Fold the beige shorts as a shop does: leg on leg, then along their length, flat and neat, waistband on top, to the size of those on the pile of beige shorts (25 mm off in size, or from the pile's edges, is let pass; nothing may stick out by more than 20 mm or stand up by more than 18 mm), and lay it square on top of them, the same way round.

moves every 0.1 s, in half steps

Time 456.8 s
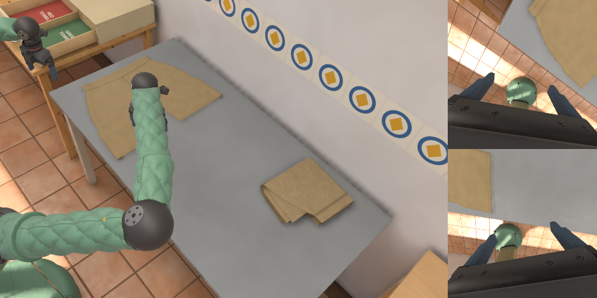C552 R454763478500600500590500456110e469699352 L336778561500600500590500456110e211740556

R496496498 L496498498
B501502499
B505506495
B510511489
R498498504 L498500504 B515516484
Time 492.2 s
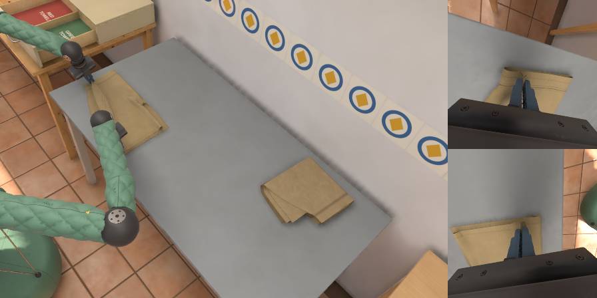C552 R415834512520596519430528434003e440763383 L364834613520596520570472566004e232762633

R500500498522500477500 L500498500522500477500
R500498498522500477500e497512486 L500498498522500477500
R500498498524500475500 L498498500524500475500e488510499
R500498500524500475500 L498498500524500475500
R500500500522500475500 L500498498524500475500
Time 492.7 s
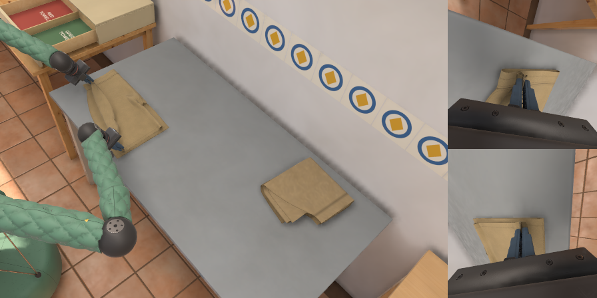C552 R415835512540583538439555443003e438766376 L364834613540583539561444557004e225764633

R500502498522500477500 L500500500522500477500
R502500498521500479500 L500500500519500479500
R500500498519500481500 L500498498517500481500
R500498500517500481500 L500498498517500481500
R500498500515500483500e500516500 L498500500515500483504
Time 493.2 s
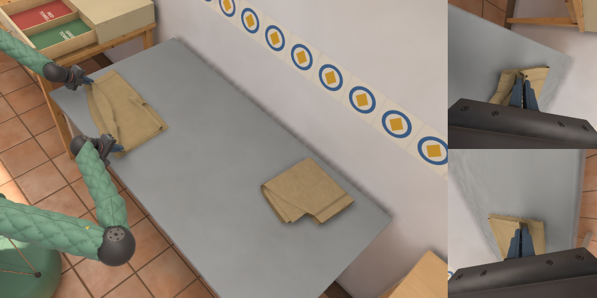C552 R416835512555566551452575455003e437773372 L364834613555566552548425545004e221770633

R500498500511500487500 L498498500513500487500
R498500498507500492500 L498498500
hold
hold
hold
R500496500
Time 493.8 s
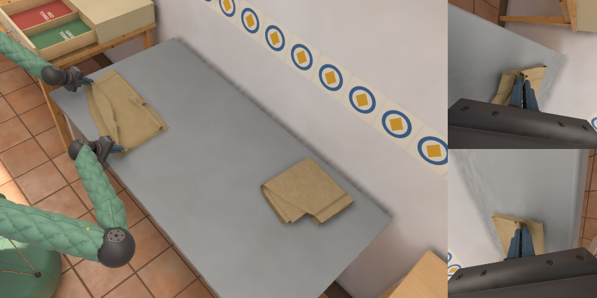C552 R416835512557561554455579458003e437775371 L364835613557562554545421542004e220772633

hold
hold
hold
hold
hold
L500498498
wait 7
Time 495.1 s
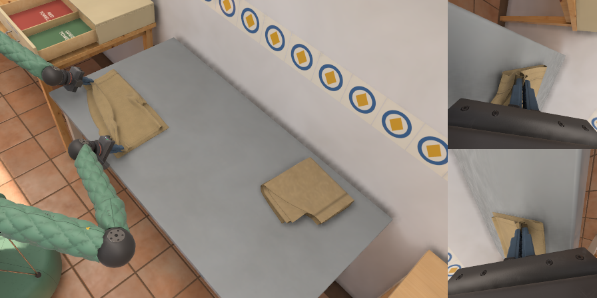C552 R416835512557561554455579458003e437775372 L364835613557562554545421542004e220772633

R496498496 L496498496502500498500
R493498491 L492498493e506496500
R491498489 L489498491e504496500
R489500489 L489498491e502502500
R489500489 L489500489
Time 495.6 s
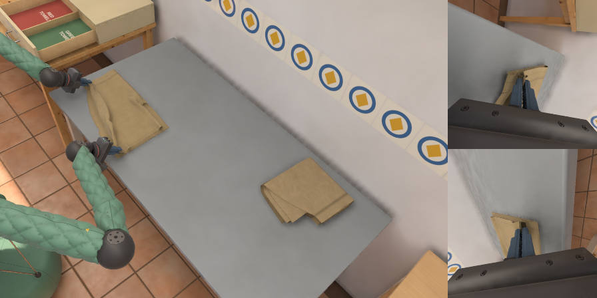C552 R414836510558561554455579458003e437775371 L362835611558561555545421541004e219772633

R491498489 L489496489
R491500489 L489498489
R491498489 L491498491
hold
L498498498
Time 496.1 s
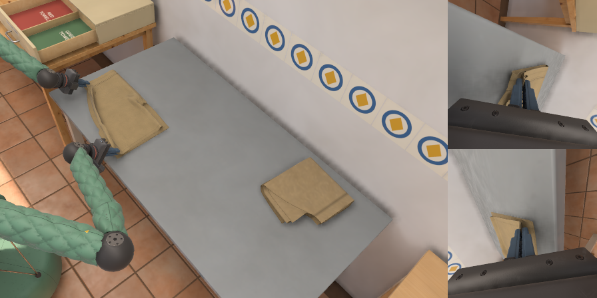C552 R412836508557561554455579458003e437776369 L360835609558561555545421541004e218772633

hold
hold
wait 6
R500496498500500500523 L498494500500500500522
R498492498 L498490498
R496490498 L498488496
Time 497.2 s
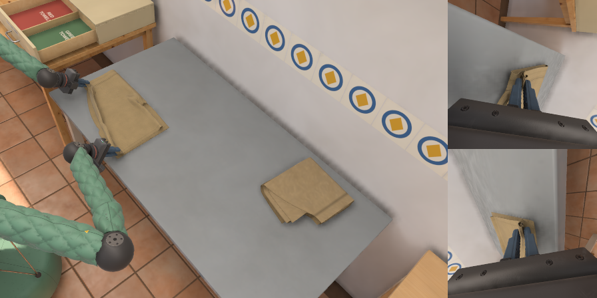C552 R412835508557562554455579458022e437775369 L360834609557561554545421542017e218772633

R496488498 L496488496
R494490496 L494490496
R492490493 L490490493
R487488489498500504500 L487488489498500504500
R481482485494500506500 L483484485493500508500
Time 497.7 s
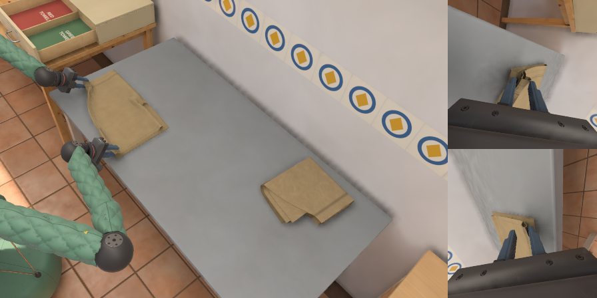C552 R410832506556563553454577457026e436774368 L358832607556563554546422543026e217771633

R477474478489500509500e500474500 L477474480489500511500e502494498
R473466476487500515500e500464498 L473464476485500515500e496472498
R473454478483500519500e500480500 L473454476483500517500e498456500
R477448478481500519500e500458502 L477448478483500519500e504474498
R483450483483500519500e500448506 L483450485483500519500e506466498
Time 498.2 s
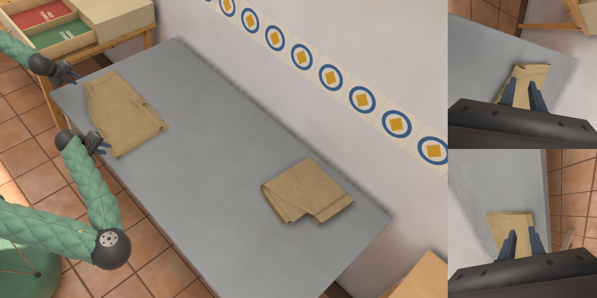C552 R404822501546578543444563447026e436765367 L352821602546578543557437553026e214764632

R489454491485500517500e499460510 L489454491485500515500
R494470496 L494468496489500509500
hold
hold
hold
hold
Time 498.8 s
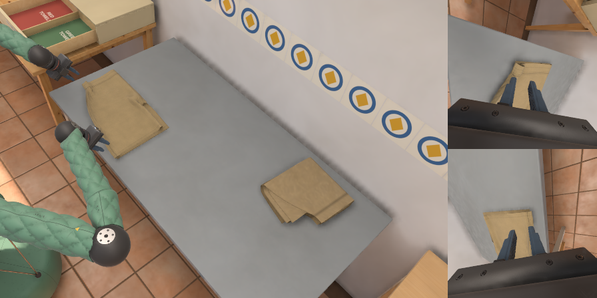C552 R403817500541583539440556443026e436760367 L351816601541583538560444556026e214758632

B503499500
B508497500
B514494500
B519492500
B525491500
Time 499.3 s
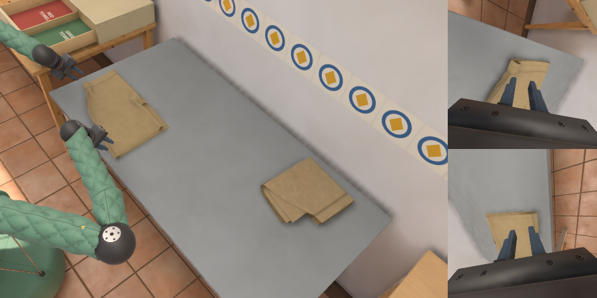C552 R408817502541583539440557443026e441760369 L356817603541583538560444556026e220758634

B529489500
B531487501
R496496496500500500500 B535486501
B537486500
B538485500
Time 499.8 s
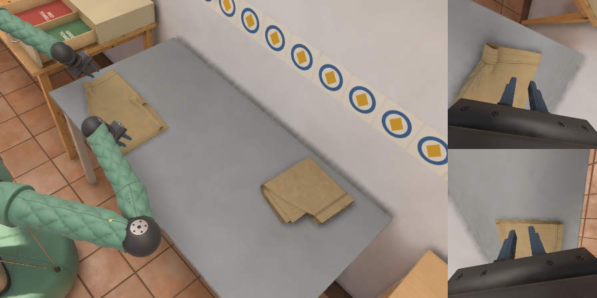C552 R426817508541583539440556443026e460760375 L374816609541583539560444556026e237758640

B537485501
B536486500
R496494498 B535487500
B531488500
B527489500
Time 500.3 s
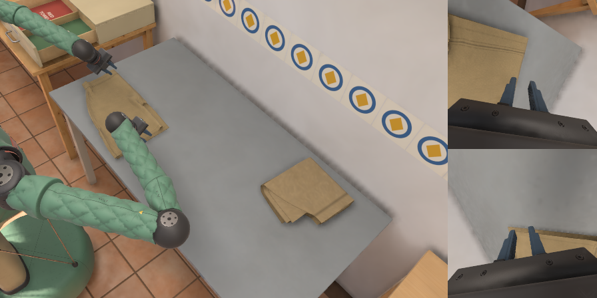C552 R446817515541583539440556443026e479760382 L394817616541583539560444557026e256758646

B523491500
B517493501
B512495500
hold
hold
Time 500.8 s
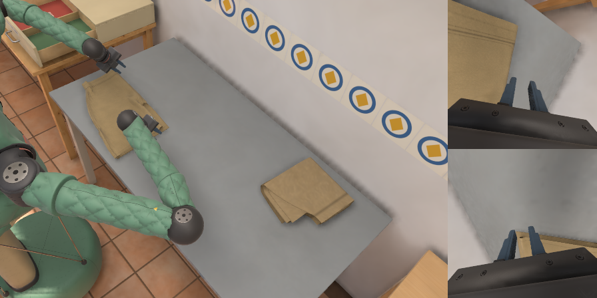C552 R454817518541583539440556443026e488760384 L402816619541583539560444557026e265758649

hold
hold
hold
hold
hold
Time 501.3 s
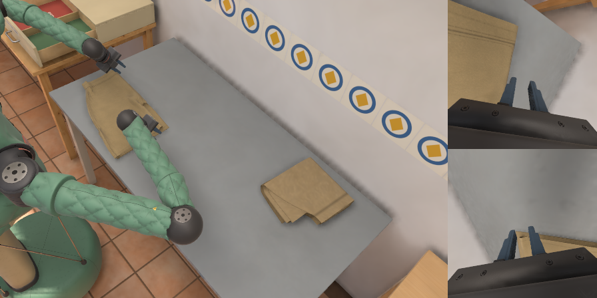C552 R454817518541583539440556443026e488760385 L402817619541583539560444557026e265758649

hold
R498496500500500500524 L496496498500502500524
R495494514496494500500 L490496497502506502500
R490490527492490501500 L484494495504512506500
R488488537488486501500 L478494495503518508500
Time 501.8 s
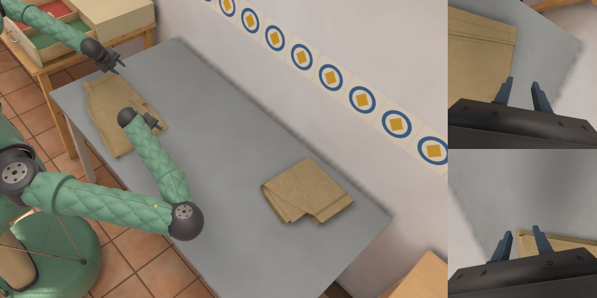C552 R453816521539584538442554439050e489759389 L400816619541583538564444553049e263758649

R485488541486484501500 L476494494503520508500
R483488545486484501500 L474494492503522508500
R483488549486482501500e509478575 L474494492503524508500
R483488551484482501500e509476577 L472494492503524510500
R481486553484480503500e505480582 L471494490503526510500
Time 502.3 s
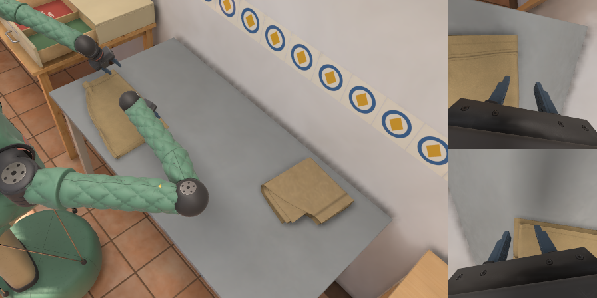C552 R449814534532589531452544424050e491752407 L394816617541586532578449536050e255758648

R476488555482478503500e502478586 L470494492505528510500
R474488558482478503500 L470494492505530512500
R474488562482478503500 L471494490505530512500
R472490562480476501500 L471496490505530512500
R468490564480474501500 L469498490505532514500e480494495
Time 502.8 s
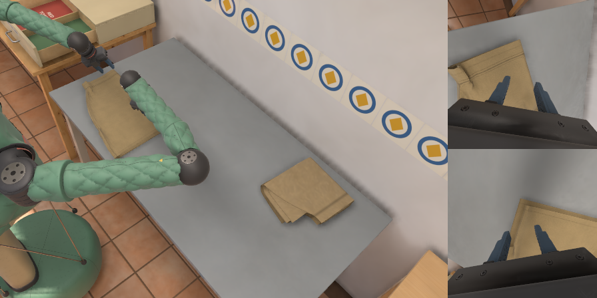C552 R443811551524595520470527408050e491746431 L385815615539589525590457509050e246757646

R468492566480476503500 L468496492505532514500
R464494568480474503500 L470496492507534514500
R462494568478474503500e477490607 L470498492507534514500
R459496570480474505500e471494608 L472498494505534514500
R455498575484472505500e469504606 L472496494505534514500
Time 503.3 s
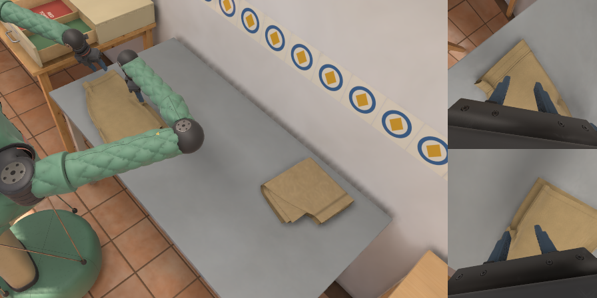C552 R433810571518598505493507400050e485742459 L377815614534592518593470478050e239757644

R451500577486472505500e465512606 L474498494503530510500
R447500581488472507500e459512608 L474500494502526506500
R442504588488472507500 L472506494502522504500
R442504586488472507500 L474510496500518502500
R442504584488472507500 L474514496500518502500
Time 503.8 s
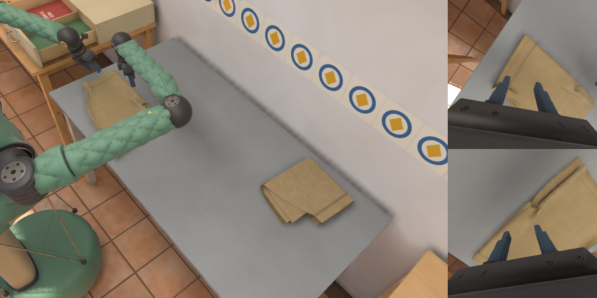C552 R418812595511599496520493402050e474745487 L370817614532594512586476456050e232758641

R442506584488472507500 L474518496500520502500
R443508580488472507500 L476518496500520502500
R445508571488472507500 L478518497500518502500
R450508561490472507500 L480518497500518502500
R455508551490474507500 L482516497500518502500
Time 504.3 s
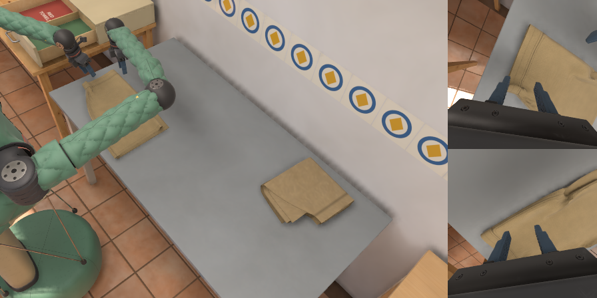C552 R403815616507599485546484412050e458750511 L364823614532595506577478441050e224762638

R459508545492480505500 L486512495500518502500
R463508540496486502500 L490510495500518502500
R466512534498490502500 L492506497500516502500
R468514530498492502500 L494502498500514502500
R472516526498492502500 L498500496500510502500
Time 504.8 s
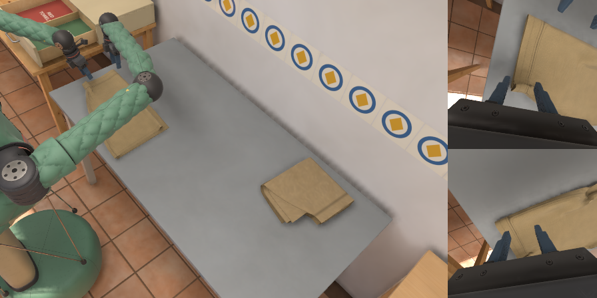C552 R393818628506598480558481421050e445755524 L361826613530595500567479429050e221764637

R474514522498492500500
R475514520498492500500 L500496496
R479514517498494502500
R481516513500494502500
R483514509500494500500
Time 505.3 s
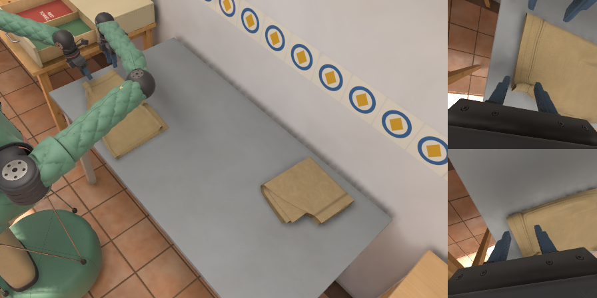C552 R387823634506597478563480425050e438758531 L361826613530595500566479428050e221764637

R486512507498494500500
R488508505498496502500
R492504501
hold
hold
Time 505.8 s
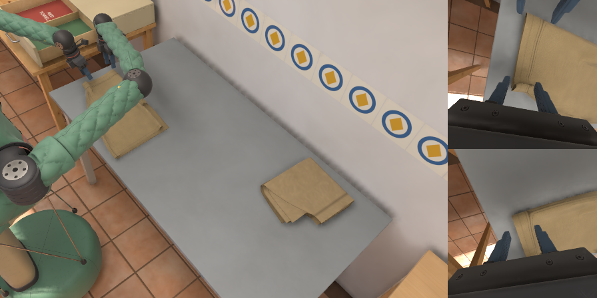C552 R384826635506597477566479428050e435760533 L361826613530595500566479428050e222764637

hold
hold
hold
R500496496 L500496496
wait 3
R500508496 L502508498
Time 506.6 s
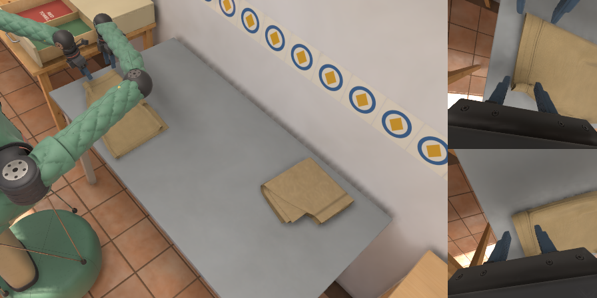C552 R384826635506597477566479427050e435760533 L361826613530595500566479428050e222764637

R502520494 L504518496
R502526494 L504526496
R502528494 L504528496e512500505
R502526494e490516507 L502526496
R502526494e490516507 L502524496
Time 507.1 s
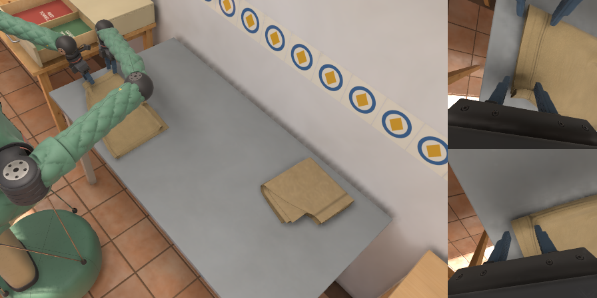C552 R385834634506597477566479428050e436763533 L362834613530595500566479428050e224764638

R500520496 L500522496
R498520496 L500520496
R500514496 L500514498
R500510496 L500510498
R500508498 L500506498
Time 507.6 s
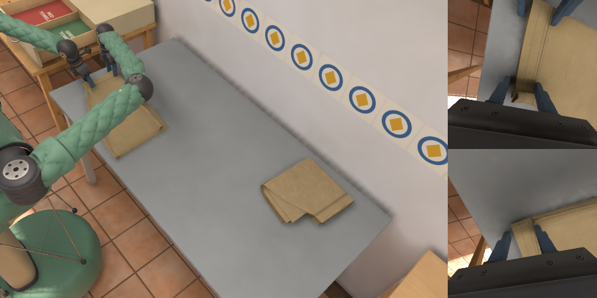C552 R385839634506597478566479427049e436766533 L362838613530595500566479428050e225765639

R498508498 L500508498
hold
hold
R500508498504498502497 L500506498502500502497
R500506498508498507500 L500506498508500507500
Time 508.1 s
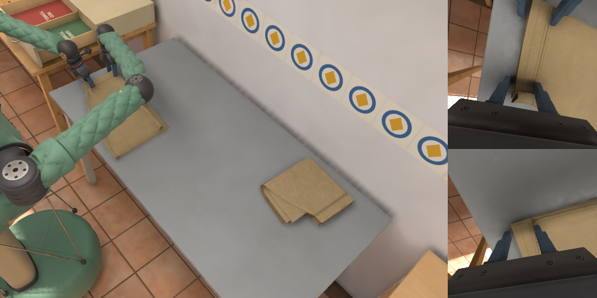C552 R385839634504598481566483427049e437766532 L362839613528596503566483427049e226764639

R500506496509500509500 L502504496509500509500
R500504496507500509496 L502502496508500507500
R500502496506500506500 L502500494506502504497
R500500494 L502500494
R500500494 L502498496500500500497
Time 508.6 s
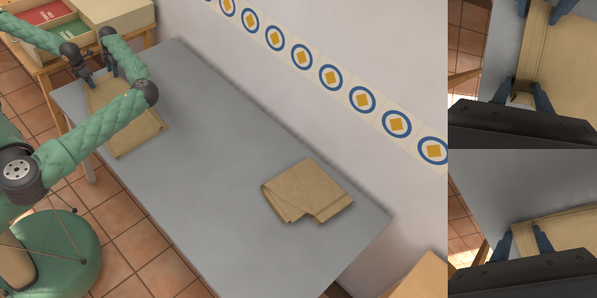C552 R385839634499599486567490427045e441768529 L362839613523597508567490426041e231763641

R500500496500500500497 L500498496
R500500494 L500500496500500500497
R500500494500500500497 L502498494
R502500496 L502498496500500500497
R502500496500500500497 L502500496
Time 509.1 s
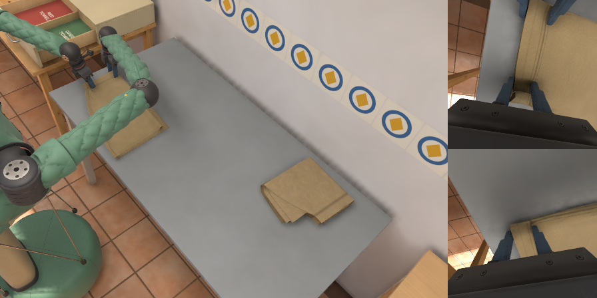C552 R386839633499599485567489427037e442768529 L363839612524597507567489426035e231763641

L500500496500500500497
R500500494500500500497 L500498496
R500500494498500498500 L500500496500500498497
R500500496498500498497 L502500496
R500500496 L502500496498500498497
